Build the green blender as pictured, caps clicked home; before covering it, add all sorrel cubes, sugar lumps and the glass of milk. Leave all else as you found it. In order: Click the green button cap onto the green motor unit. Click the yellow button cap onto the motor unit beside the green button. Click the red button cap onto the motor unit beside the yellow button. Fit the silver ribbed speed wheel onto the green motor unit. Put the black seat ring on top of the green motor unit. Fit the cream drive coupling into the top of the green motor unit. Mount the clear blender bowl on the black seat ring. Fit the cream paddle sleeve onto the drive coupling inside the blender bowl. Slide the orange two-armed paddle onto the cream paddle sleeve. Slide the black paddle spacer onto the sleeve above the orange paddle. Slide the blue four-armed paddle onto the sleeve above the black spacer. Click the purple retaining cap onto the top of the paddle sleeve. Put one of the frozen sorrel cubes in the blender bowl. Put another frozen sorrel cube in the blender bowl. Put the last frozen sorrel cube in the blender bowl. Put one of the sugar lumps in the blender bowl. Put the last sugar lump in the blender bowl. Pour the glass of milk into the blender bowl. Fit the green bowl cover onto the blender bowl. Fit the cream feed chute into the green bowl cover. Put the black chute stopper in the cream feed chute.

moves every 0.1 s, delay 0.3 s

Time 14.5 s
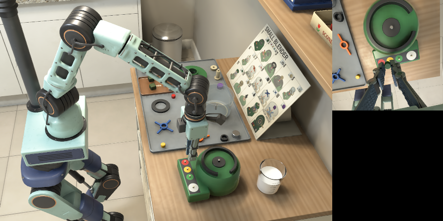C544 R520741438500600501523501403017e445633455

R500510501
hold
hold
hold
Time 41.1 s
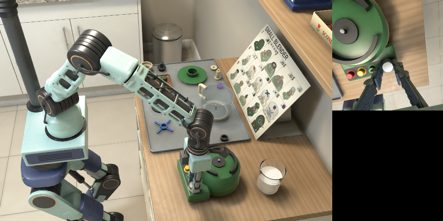C544 R522754422500600500521500402029e450641443

R500498500
R500489500
R499478503
R496470514
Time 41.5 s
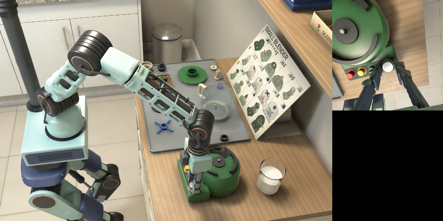C544 R522754422499600501521501402034e450641443

R493468528
R489481544
R486498555500500500497e485485523
R484507558e488488521
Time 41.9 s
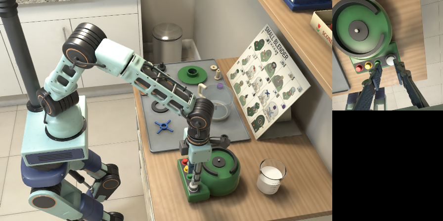C544 R520742428500600501521501402034e445635449

R484509559e490490522
R485509559e492492521
R484509559e494494520
R484509558e496495518
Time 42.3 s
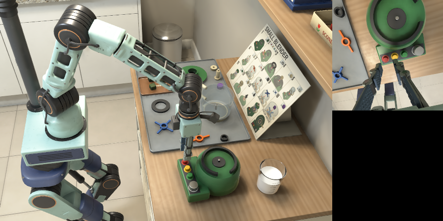C544 R514743453500600500521500402031e439630459

R484509559e498497517
R485509558500499500500e500498515
R484509559
R484509559
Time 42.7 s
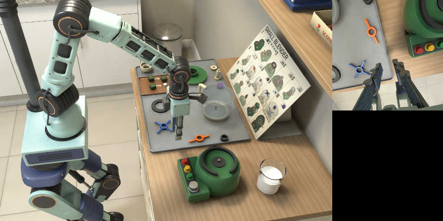C544 R507747478500600500521500402031e436627468

R485509558
R485509556
R486509553
R489508541
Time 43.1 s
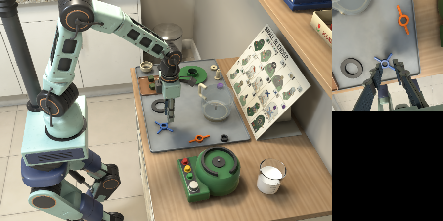C544 R500751504500600499522499402031e438627475

R492507529
R496507514
R499506504
R500503500
